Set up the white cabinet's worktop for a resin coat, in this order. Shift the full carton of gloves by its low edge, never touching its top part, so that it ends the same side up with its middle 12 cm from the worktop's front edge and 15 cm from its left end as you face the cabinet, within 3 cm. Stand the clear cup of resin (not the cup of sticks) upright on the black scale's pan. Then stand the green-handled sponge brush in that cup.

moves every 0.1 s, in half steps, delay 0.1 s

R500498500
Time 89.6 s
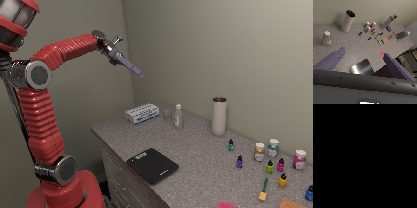C523 R477568507574562474500461408128

R496504504
R491512511501498501500
R484526527504494504500
R477542542506490506500
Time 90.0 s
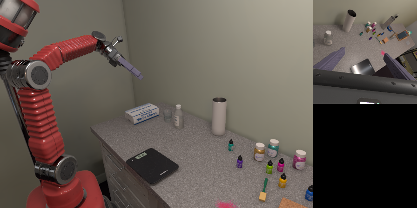C523 R475570508574563475501462408128

R467562558507484507500
R458578572510482510500
R452586580511480511500
R449588583511480511500
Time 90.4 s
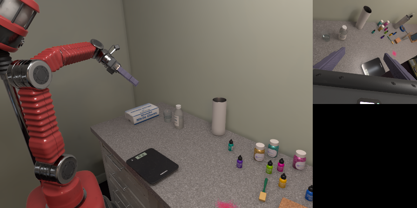C523 R468585522572568487514468406128

R448588581513478513500
R449588583513478513500
R451588584513480513500
R448588584513480513500
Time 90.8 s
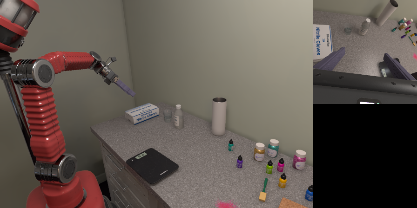C523 R457605540567575504531477408128

R448588584511478511500
R448588584513478510500
R449588583514478512500
R449586580513478513500
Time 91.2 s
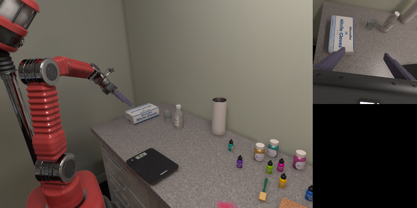C523 R445625559559579520546488412128

R454576573511482511500
R461564563510484510500
R473544546507488507500
R483528528504492504500
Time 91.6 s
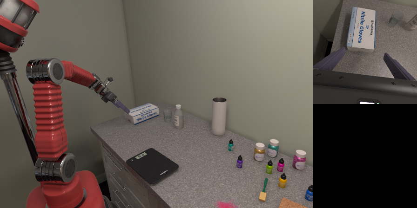C523 R436641573549581532558498418128

R490512515504494501500
hold
R500498500
hold
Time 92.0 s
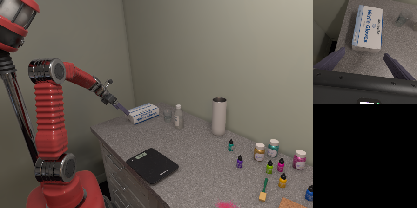C523 R434643576547581536560500420128

hold
hold
hold
R500496500
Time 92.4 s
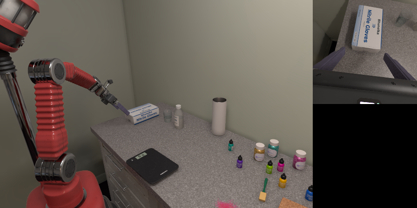C523 R434643576547581536560500420128

hold
R500496500
hold
hold
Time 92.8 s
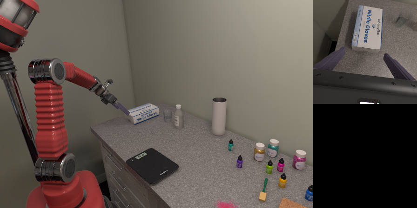C523 R434643576547581536560500420128

R500506500
R500516500
R503534500
R506550500
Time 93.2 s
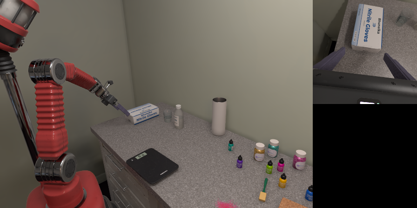C523 R434646576547581536560500420128

R507560499499500501500
R507564499
R508554503
R513538507
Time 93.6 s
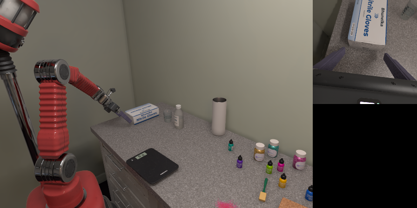C523 R436660577547581535560500420128

R515524510
R517514512
R517508512
R517504512
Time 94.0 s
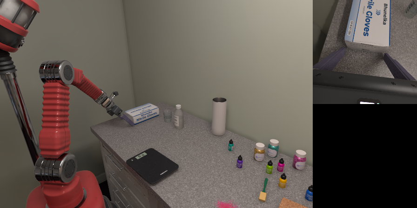C523 R439665579547581535560500420128

R511506509
R503508503
R500506500
hold
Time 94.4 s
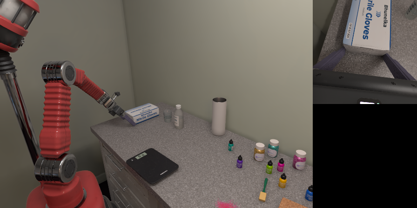C523 R441666580547581535560500420128

hold
R500506500500500500493
hold
R500506500500500500493
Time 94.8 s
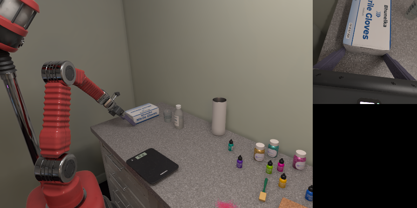C523 R441666580547581536560500420128

hold
hold
R500506500499500501493
hold
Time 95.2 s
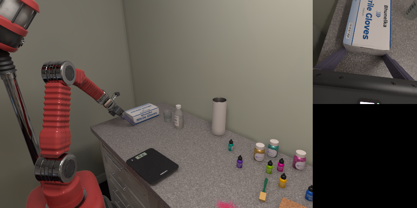C523 R441666580547581536560500420122

R500506500500500500493
hold
hold
hold
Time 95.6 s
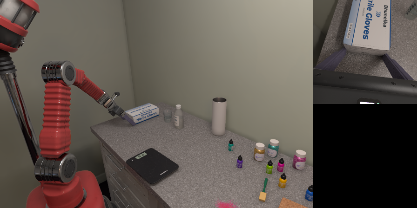C523 R441666580547581536560500420120

hold
R499504499499500501493
R496502496
R487500490
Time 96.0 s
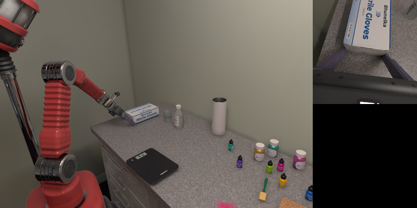C523 R441666580547581536560500420120

R478496483
R472494477
R468494476
R466492474
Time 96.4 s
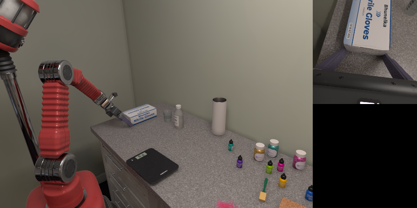C523 R436666576546582535560500420120

R465492473
R465494473
R464496471
R465494473
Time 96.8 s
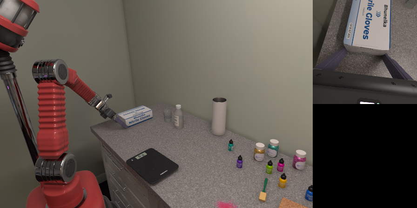C523 R428665570546582535560500420120

R465494473
R464494474
R464494474
R465494473
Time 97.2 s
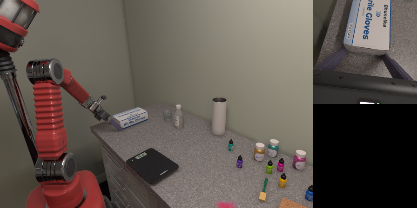C523 R421665564546582535560500420120

R465494473
R465494473501498499500
R465492473
R465494473
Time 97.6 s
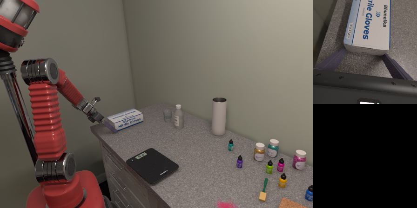C523 R413665558546582535561500421120

R465496473
R465496475
R465494475
R468494476501502499500
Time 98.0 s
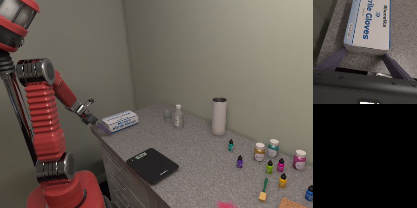C523 R405665552546582535561500421120

R471496478
R478496483
R485496490
R493498496500500497510
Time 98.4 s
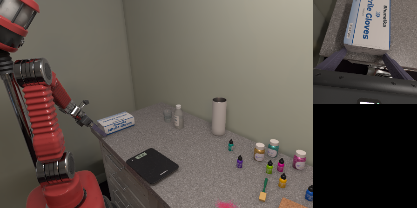C523 R400665548546581535560500420120

R497498497
hold
R500496500
R500496500500500500500
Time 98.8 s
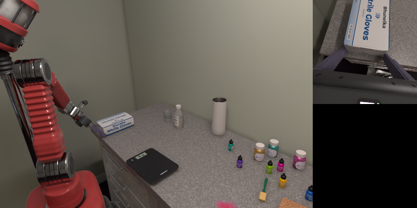C523 R399665548547581535560500420127

hold
hold
hold
R496490496
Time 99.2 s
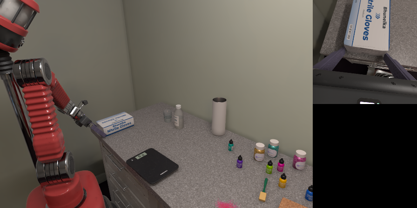C523 R399664548547581535560500420128

R489480491
R483464488
R483450488
R490430493
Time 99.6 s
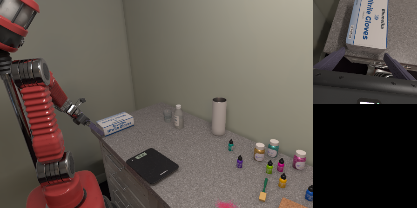C523 R396659546547581535560500420128

R500414500500500500460
R513406504500500500460
R531410509500500500460
R561438516
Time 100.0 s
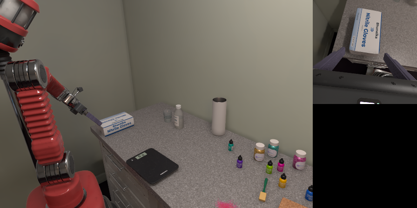C523 R398641546547581535560500420127

R585470524500498500462
R599492527
R601502527
R601506527
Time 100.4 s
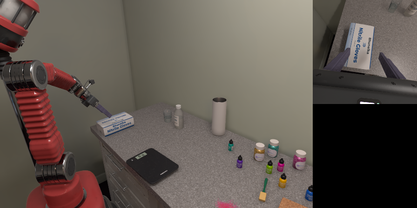C523 R416635551545582535561500421091

R601508527500498500500
R601506527
R601506527
R600508528
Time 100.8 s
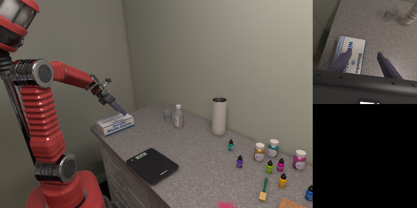C523 R438637557545582536562500422084

R601508527500498497500
R600508525
R600508525501498499500
R601508527
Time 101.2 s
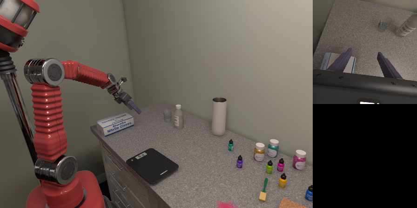C523 R460638563545582536563500422084

R601506527
R600506528500498500500
R599506527
R600506525
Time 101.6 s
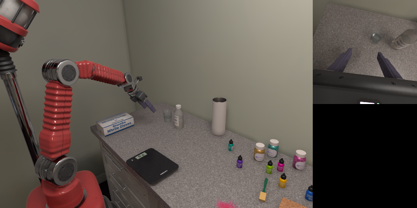C523 R482640569543582536564500423084

R597506525
R587506524501498499500
R573504518
R551500512
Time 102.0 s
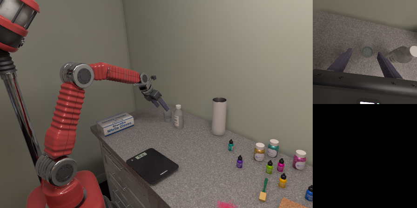C523 R502642574543582537565500424084

R530500507
R513498504
hold
hold
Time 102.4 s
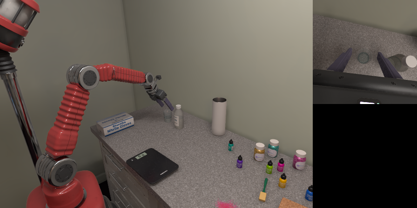C523 R508642576543582537565500424084

hold
hold
R500506500
R501516501
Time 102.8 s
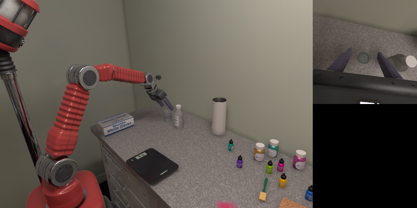C523 R508642576544582537565500424084

R501534501
R504546501
R507554504
R507554504501500499494
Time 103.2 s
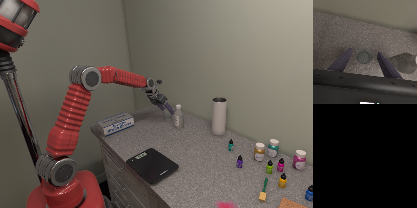C523 R509651576543582537565500424084

R507548504
R508534506500500500483
R507524507
R506514506
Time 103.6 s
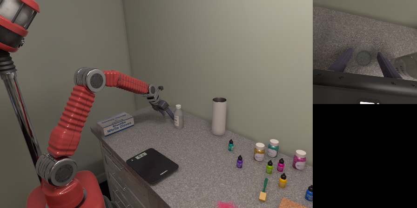C523 R511661578543582537565500424078

R503506503
hold
R500498500
hold
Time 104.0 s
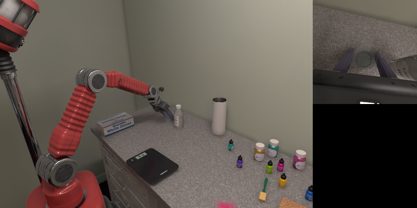C523 R511662578544582537565500424067

hold
hold
R500496500500500500496
hold
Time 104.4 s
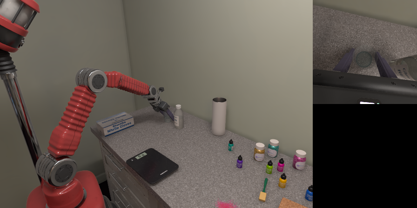C523 R511663578544582537565500424067

hold
hold
hold
R499498499500500500496
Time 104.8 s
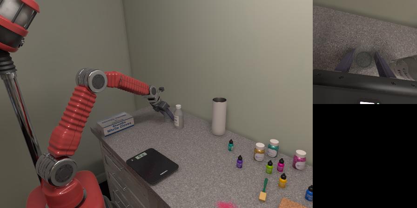C523 R511662578544582537565500424063

hold
R499498499500500500496
hold
R500498500500500500496
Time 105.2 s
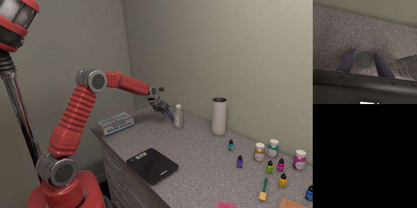C523 R511662578543582537565500424058

R500494500
R499490499500500500506
R497478497
R499466496
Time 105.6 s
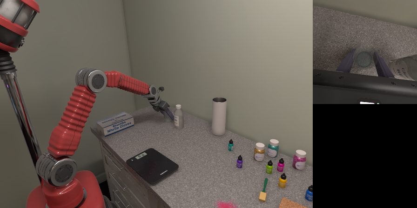C523 R511661578543582537565500424058

R499458493500500500506
R499458493
R499462496
R499476496
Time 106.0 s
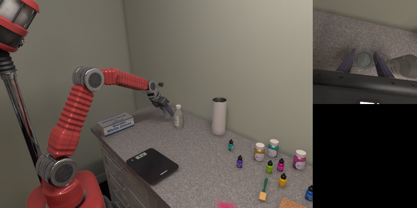C523 R511653577543582537565500424057

R500484497
R499492499
hold
hold
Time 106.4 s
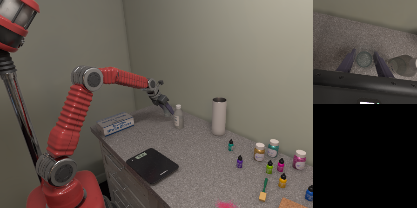C523 R511651576543582537565500424057

hold
R492496491
R482492481
R468488464500502500500
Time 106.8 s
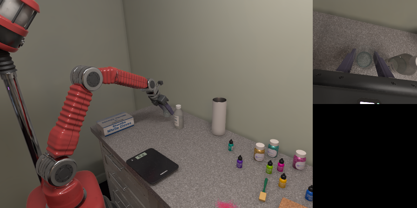C523 R510651575544582537565500424057

R461488446500506500500
R461488429500510500500
R467490415497514500500
R479492406497518500500
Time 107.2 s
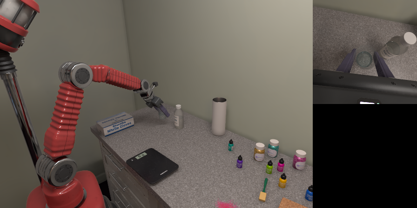C523 R502649562546581535561500421057

R487496404499522501500
R490498404499524501500
R491498402499524501500
R493498404500522500500
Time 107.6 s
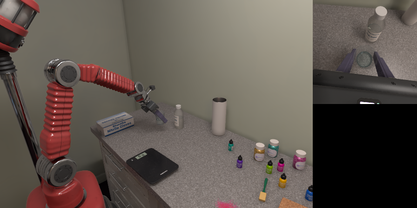C523 R499648541551582527547500412057

R491498405499522499500
R490498404497524500500
R490498404499524501500
R491498402499522501500
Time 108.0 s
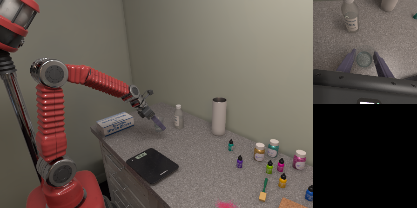C523 R497649520555582518532500405057

R490496404497522500500
R490496404499524499500
R490498404500524500500
R490498404499524501500
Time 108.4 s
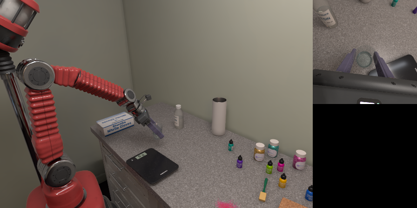C523 R495649499557582509515500401057

R490498404497524500500
R489498402497522500500
R489498402500522500500
R490498404500524500500
